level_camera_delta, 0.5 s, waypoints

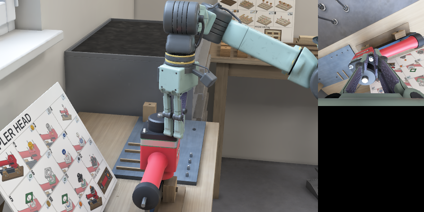R 51 428 1033, 0 100 0, -54 -1 -84, 15. Base. Camera 628, 1 34 94, 100 -3 0

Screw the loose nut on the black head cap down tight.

R500500500500487500492 B500500500
